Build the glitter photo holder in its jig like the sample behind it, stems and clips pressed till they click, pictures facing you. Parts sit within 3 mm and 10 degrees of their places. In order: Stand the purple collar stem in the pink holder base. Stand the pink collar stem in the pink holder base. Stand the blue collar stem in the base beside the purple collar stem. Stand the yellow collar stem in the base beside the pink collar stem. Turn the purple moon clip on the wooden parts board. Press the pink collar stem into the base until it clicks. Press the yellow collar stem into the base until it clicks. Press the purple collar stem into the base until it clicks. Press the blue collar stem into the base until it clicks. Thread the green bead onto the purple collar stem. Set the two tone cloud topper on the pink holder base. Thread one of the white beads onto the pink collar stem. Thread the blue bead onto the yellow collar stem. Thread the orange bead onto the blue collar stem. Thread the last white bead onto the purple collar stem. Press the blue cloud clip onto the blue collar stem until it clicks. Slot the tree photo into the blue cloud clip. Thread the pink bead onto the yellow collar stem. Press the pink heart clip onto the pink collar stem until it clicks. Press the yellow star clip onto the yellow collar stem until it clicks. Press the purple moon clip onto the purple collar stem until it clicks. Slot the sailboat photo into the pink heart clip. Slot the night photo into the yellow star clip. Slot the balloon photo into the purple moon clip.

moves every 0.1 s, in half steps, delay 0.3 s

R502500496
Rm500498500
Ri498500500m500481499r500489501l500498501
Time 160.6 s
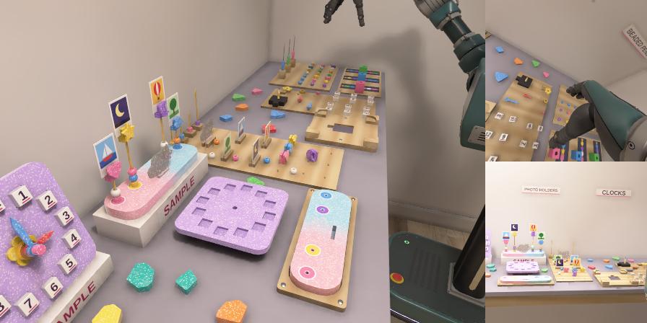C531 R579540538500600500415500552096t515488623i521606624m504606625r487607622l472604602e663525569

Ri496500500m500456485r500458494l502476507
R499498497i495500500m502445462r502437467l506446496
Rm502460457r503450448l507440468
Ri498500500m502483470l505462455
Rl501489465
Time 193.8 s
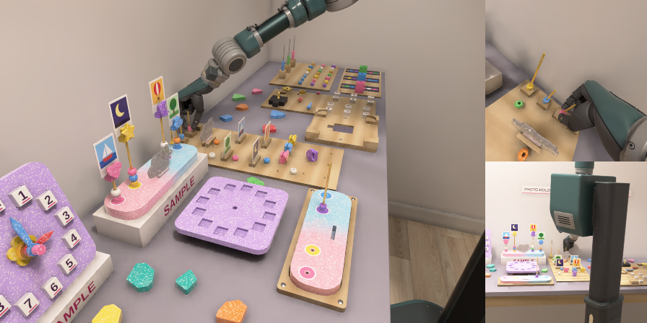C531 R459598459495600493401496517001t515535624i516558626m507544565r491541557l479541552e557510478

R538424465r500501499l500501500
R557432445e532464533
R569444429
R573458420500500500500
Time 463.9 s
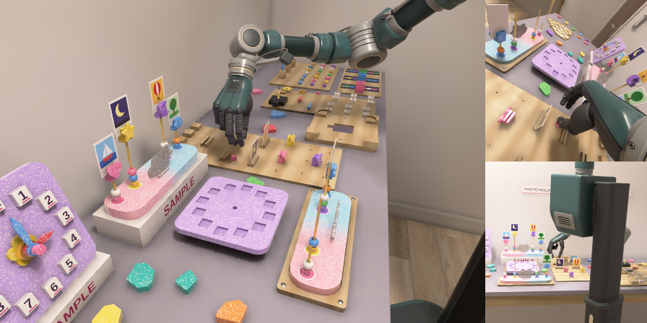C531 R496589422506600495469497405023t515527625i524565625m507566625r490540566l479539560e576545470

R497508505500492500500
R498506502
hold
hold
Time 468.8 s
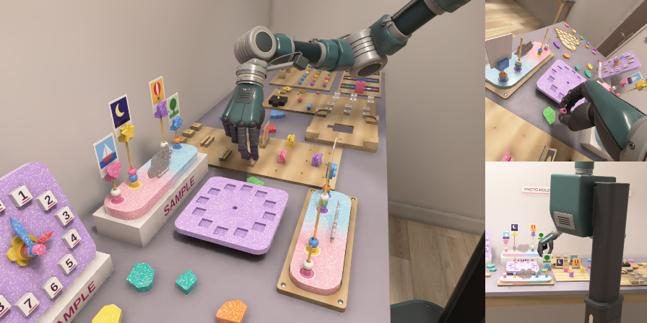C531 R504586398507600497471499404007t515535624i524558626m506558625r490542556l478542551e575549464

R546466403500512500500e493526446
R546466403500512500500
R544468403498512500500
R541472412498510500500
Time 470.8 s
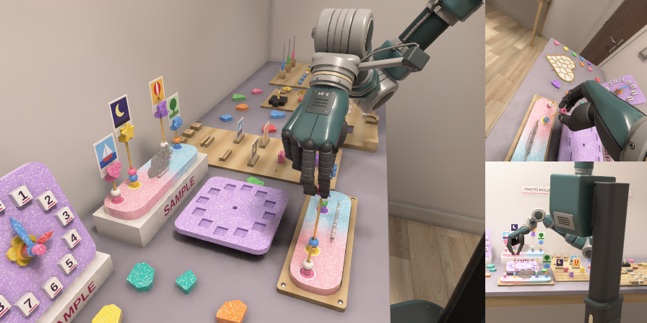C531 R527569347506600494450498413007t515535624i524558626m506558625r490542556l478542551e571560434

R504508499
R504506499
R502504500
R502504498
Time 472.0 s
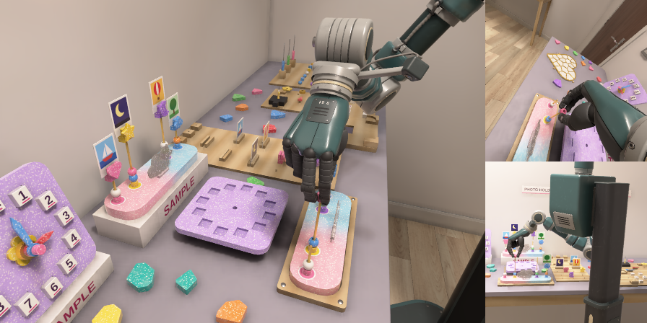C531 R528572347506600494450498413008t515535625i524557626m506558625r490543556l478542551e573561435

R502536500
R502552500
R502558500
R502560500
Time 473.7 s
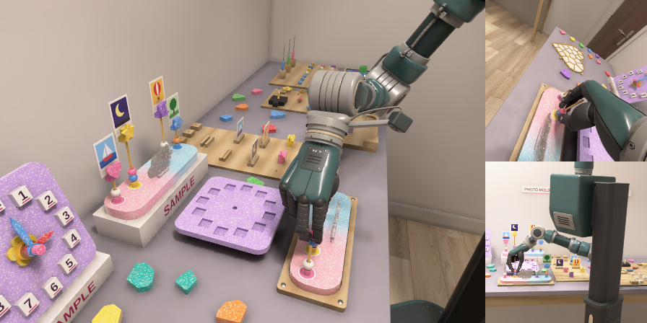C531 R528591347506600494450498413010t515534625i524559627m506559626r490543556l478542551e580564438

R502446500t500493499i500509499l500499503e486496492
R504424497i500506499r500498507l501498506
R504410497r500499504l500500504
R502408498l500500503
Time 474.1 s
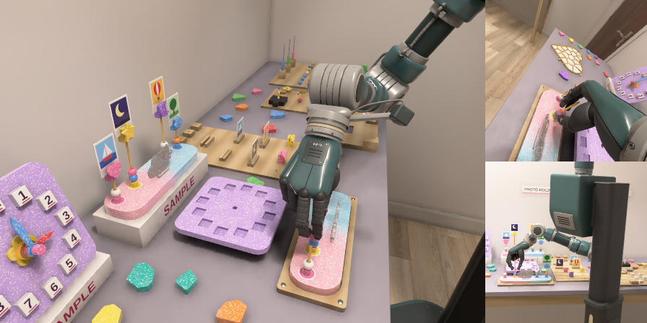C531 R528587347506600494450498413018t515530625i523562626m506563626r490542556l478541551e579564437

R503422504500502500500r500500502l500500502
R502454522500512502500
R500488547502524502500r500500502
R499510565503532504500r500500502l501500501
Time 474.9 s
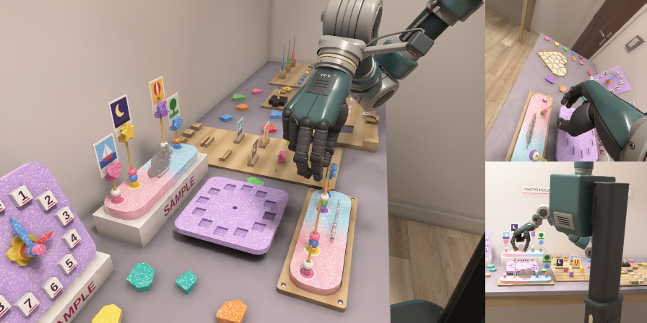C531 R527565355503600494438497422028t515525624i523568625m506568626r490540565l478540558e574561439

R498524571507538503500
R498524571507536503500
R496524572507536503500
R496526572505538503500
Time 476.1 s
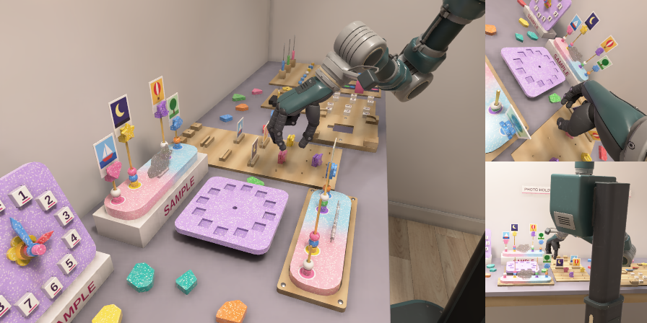C531 R524582403497600505400497493028t515525624i523568625m506568626r490540566l479539560e604562459

R498522545506524499500
R500518533504518499500
R500512524502514500500
R501510516502510500500
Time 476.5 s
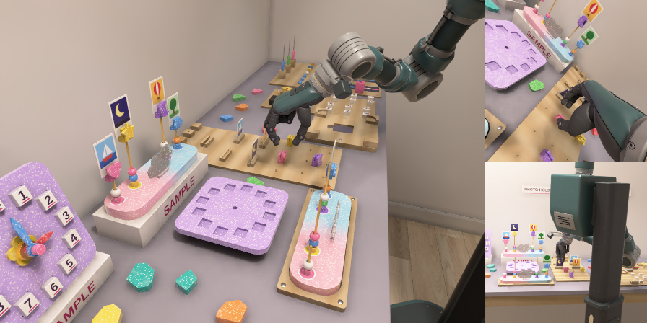C531 R523587417498600509402497518028t515525624i523568625m506568626r490540566l479539560e610562459

R500508510502506500500
R501506504
hold
hold
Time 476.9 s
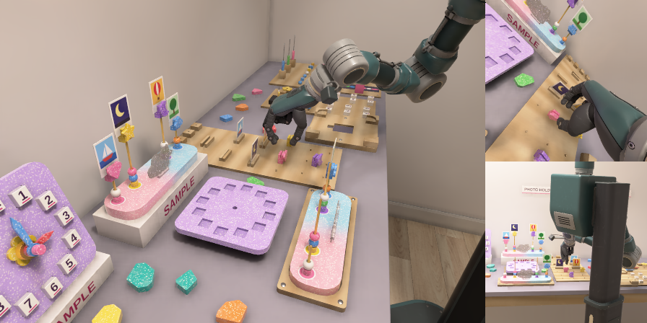C531 R522591423500599511404497528028t515525624i523568625m506568626r490540566l479539560e612563459

hold
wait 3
R504512497500502502500
R504528497500504502500
R503540495
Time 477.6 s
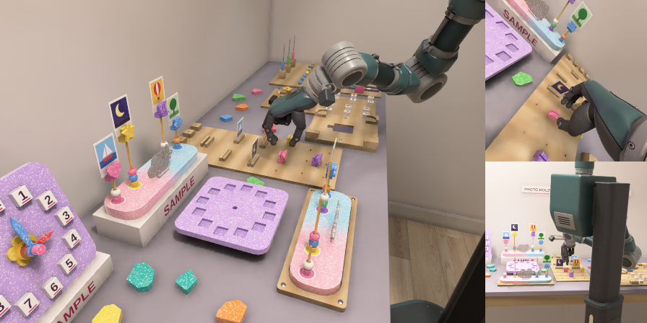C531 R522592424501599511404497529028t515525624i523568625m506568626r490540566l479539560e612563459

R502540498500502502500
R502530498
R502518500
hold
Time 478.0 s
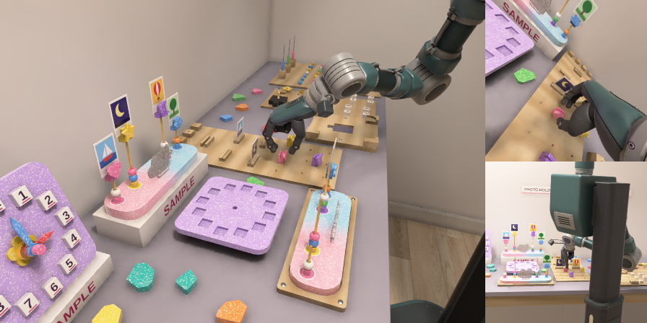C531 R523598424500599512405496531028t515525624i523568625m506568626r490540566l479539560e614564457

hold
hold
Rt500505500i500495500m500494499
Rt500510500i500490500
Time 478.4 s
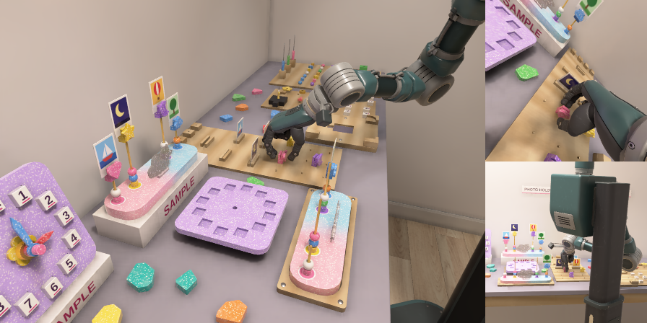C531 R523601424499599512405496531028t515525624i523568625m506568626r490540566l479539560e616564457

Rt500504500i500495500m500494500
Rt500504500i500495500m500495500
Rt501505499i500497499m500498499
R502500498t502517494i499492497m499494496r500500498l500501498
Rt504528489i498487495m499490495r500500497l501500497
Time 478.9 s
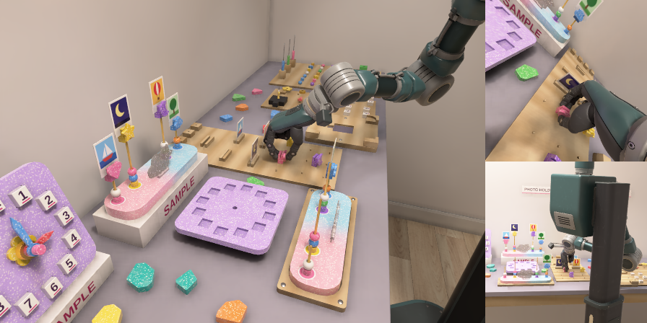C531 R523601424499599512405496531016t514531624i523562626m506562625r490540566l479539560e616564457

Rt504529487i498486494m499488494l501500497
Ri498484494m499487494r500500497l501501497
Rr500500497l501500498
Rr500500497l500500498
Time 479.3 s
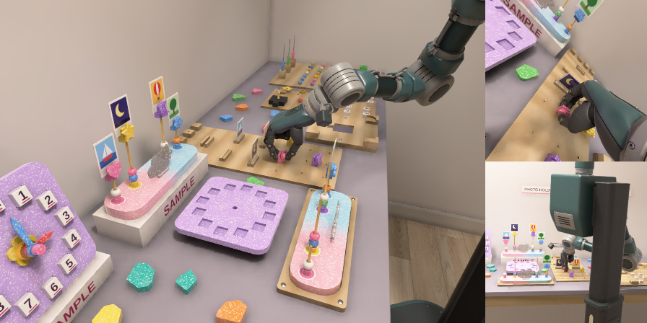C531 R523601424500599512405496531013t515533624i524561625m506561624r490540564l479539558e616564457

Rr500500497l500500498
hold
R502494498r500501497l500501498
R502488498
R502476500
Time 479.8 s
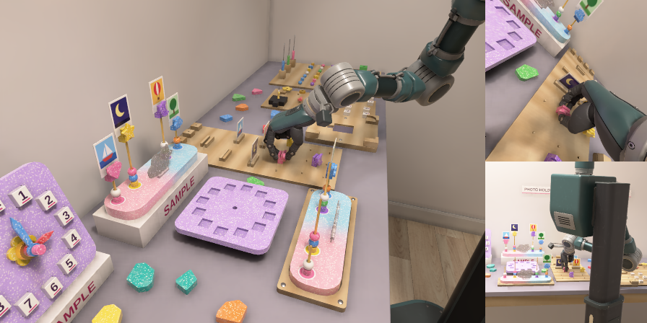C531 R523601424499599512405496531012t515534623i525560625m505561624r490540559l479540554e616564457

R502462500i496484494r499501499l500501499
R496452487
R481448463e452510480
R469452438500502500500t504527488r500501499e434516457
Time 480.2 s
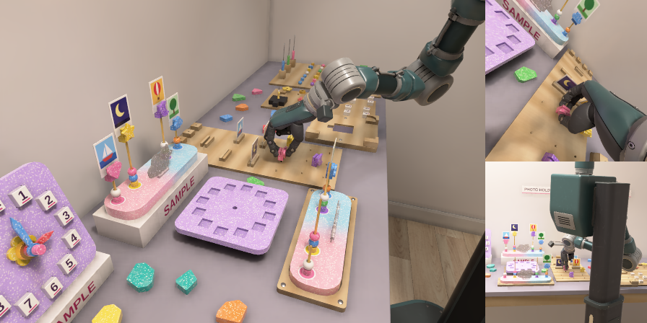C531 R523599424499599512405496531012t515534623i525560625m505561624r491541557l479541552e615564457

R463458419e426520438
R467466404e428518423
R472470399e433514418
R478474398500502500500e439508417
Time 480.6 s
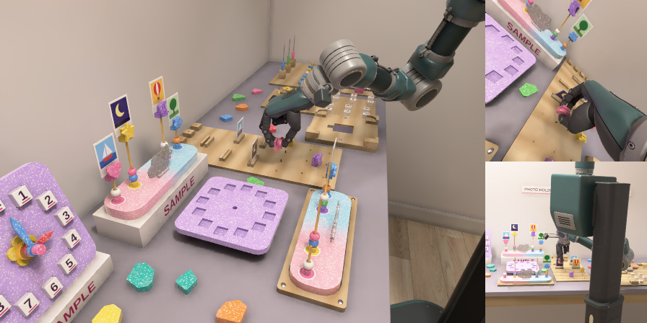C531 R518588415499599511405496532012t515534623i523561625m505561624r490542556l478542551e607566452

R484476397
R490478394
R495480393
R502482394
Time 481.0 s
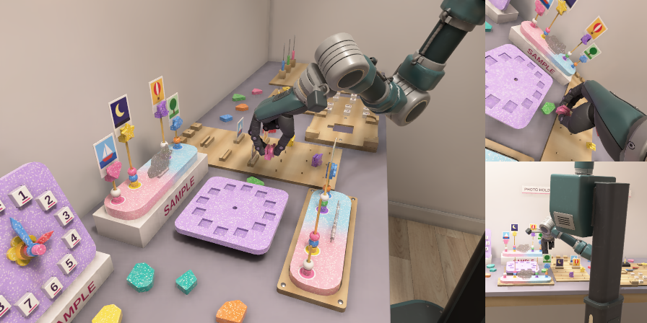C531 R512582394500599512406496533012t515534623i523561625m505561624r490542556l478542551e592569435

R510486393498502502500
R516488394t503527488r500501500l500500499e482488422
R522490393e472482436
R528492396e459474452
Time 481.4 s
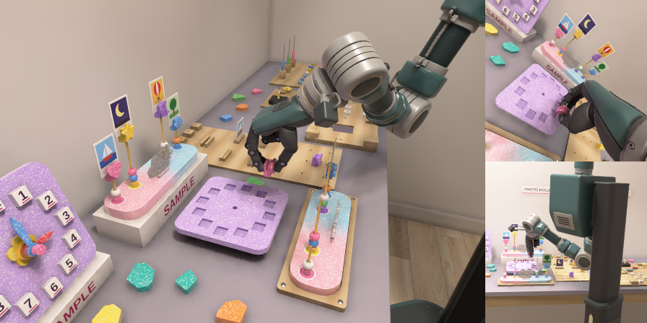C531 R511578375500599512406496533012t515534623i523561625m505561624r490542556l478542551e584568417

R533498401e453470462
R535502413e456470467
R534506429e468476469
R529508448500502498500e487484472
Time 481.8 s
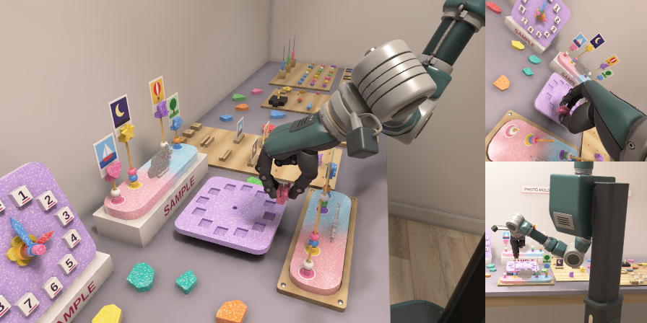C531 R516576350499599512406495533012t514534623i523561625m505561624r490543556l478542551e578565403

R524512461e498492476
R516512475e500496486
R510514486e496496499
R507510495e494496503
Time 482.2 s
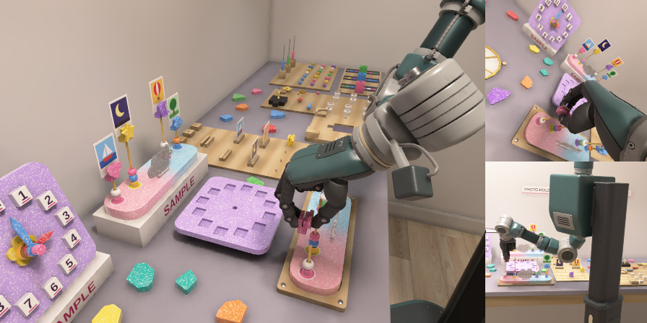C531 R522577336499599512406495534012t514534623i523561625m505561624r490543556l478541551e572560397

hold
R502500500
hold
hold
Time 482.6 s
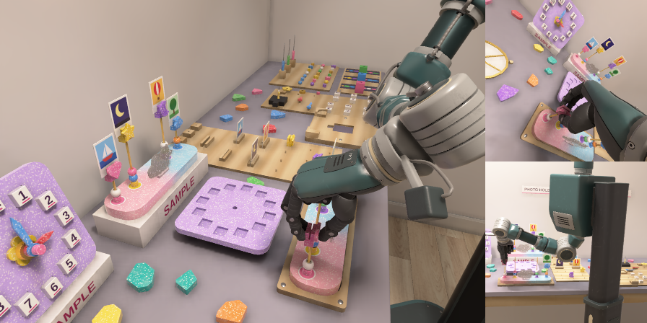C531 R523580333499599512406495534012t514534623i523561625m505561624r490543556l478541551e571559395

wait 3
R506506499
R506510501e493500507
R506510501e488496510
R502506502t503527489i497483493m501487494e485494509
R502506500e487494506
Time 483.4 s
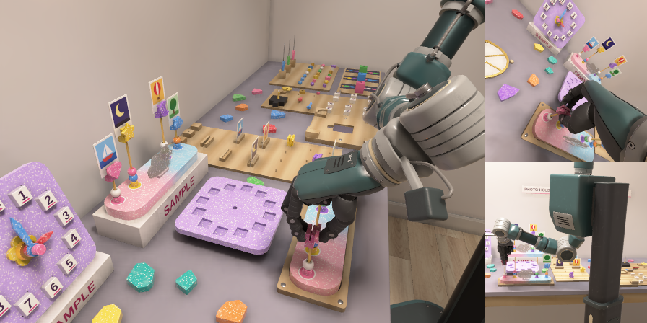C531 R524580333499599512406495534012t514534623i523561625m505561624r490543556l478541551e572559396

R502504500e487494506
R502504500e489494506
R502506500m498488495e489494506
hold
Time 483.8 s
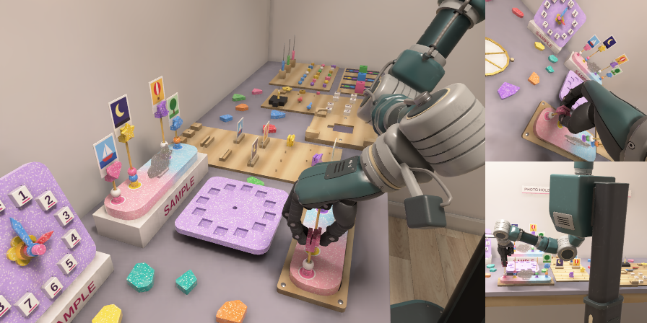C531 R524582333499599512406495534012t514533624i522560625m507561624r490543556l478541551e569558397

hold
hold
R502502500
R502508500e491494506
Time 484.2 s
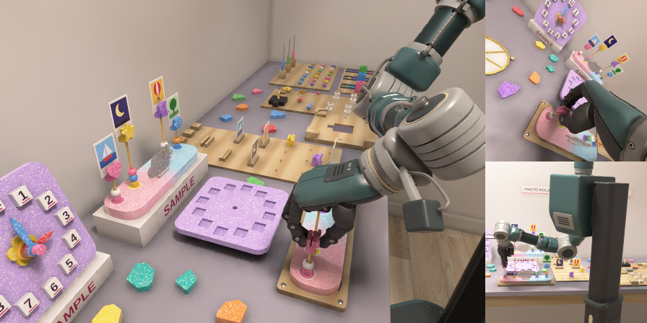C531 R524583333499599512406495534012t513533624i522560625m506561624r490543556l478541551e567557399

R502512500e487492506
R502512500e489494506
R502516500e497500505
R502522500t505528488m499487494e501502504
R502526500
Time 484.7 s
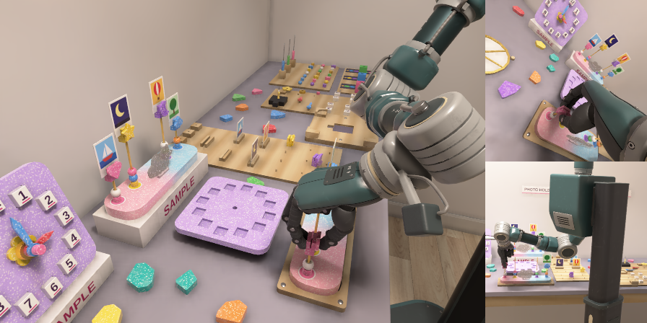C531 R524584333499599512406495534012t513533624i522560625m506561624r490543556l478541551e566556399

R502530502t507531486i499484494m500486494
R502530502t507533485i499484494m500485494
hold
hold
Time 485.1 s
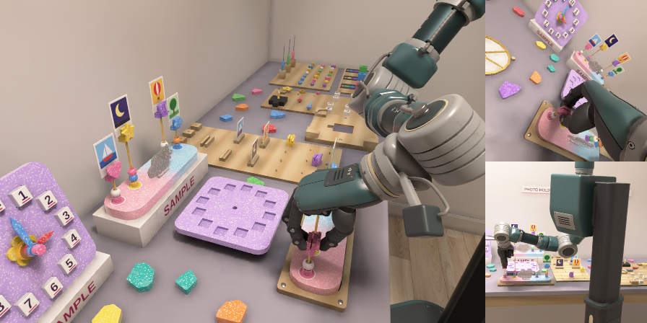C531 R524585333498599511406495534012t512533623i522559625m505561624r490543556l478541551e565556400

R500518500
R500510502
R500502502
R502498500
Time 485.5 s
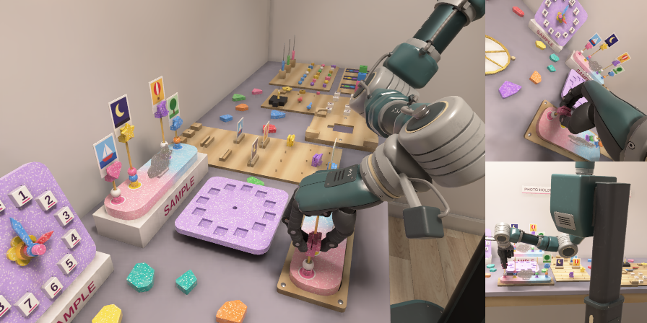C531 R524585333498599511406495534011t512533623i524559625m506561624r490543556l478541551e565556400

R502498500t506531486i497486494m499486493
Rt506529488i497486495m499487494
Rt506528488i498487495
Rt505527489m499488494
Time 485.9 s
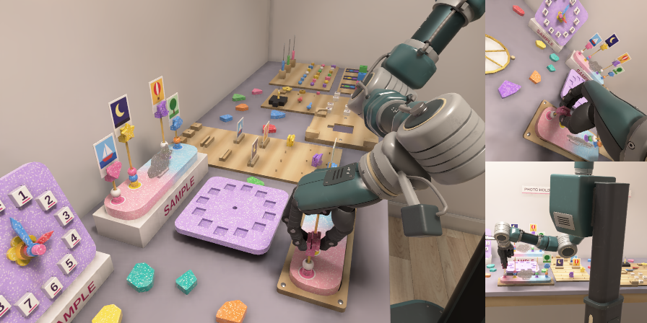C531 R524585333500599512406495534012t512533624i524559625m507561625r490543556l478541551e565556400

Rt505523491i499489496m499490495
R502498498t503517495i498493498m499493497
R502496498t503512497i499495498m500495498
R502494500t502509498i499496499m500496499
R502492500t502507498i500497499m500497499
R502492500t502505498i500498499m500498499l501500501e505502495
R502492498t501504499r500499502l501500502e509506494
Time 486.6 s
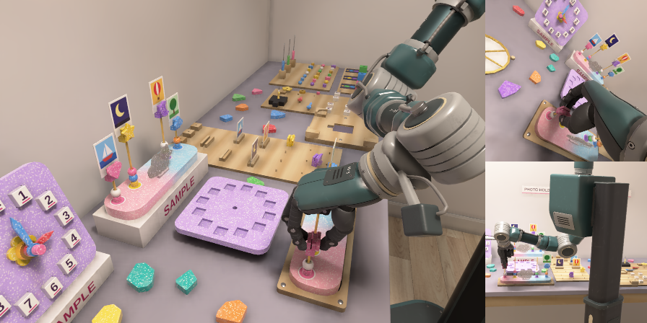C531 R524585333500599512406495534013t513532624i523560625m506561625r490543556l478541551e565556400

R504494497t501503499i499499499m500499499r500499503l501499503
Ri499499500r500498503l500499503
Rt501503500r500499503l500499503
Rt501502500i500499500m500499500r500499503
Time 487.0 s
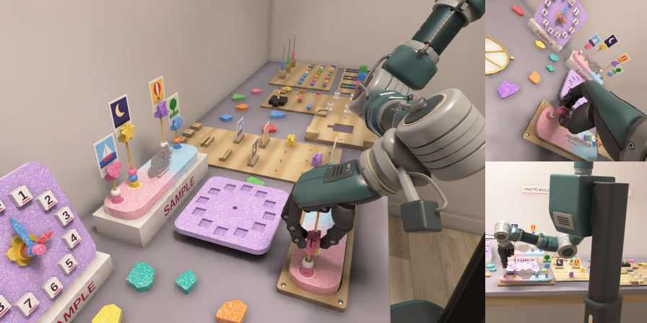C531 R524584334500599512406496534015t513531624i524560625m507562625r490543557l478541551e566556399

Rl501499502
Rr500499502
Rl500500502
Rr500500501l500500501
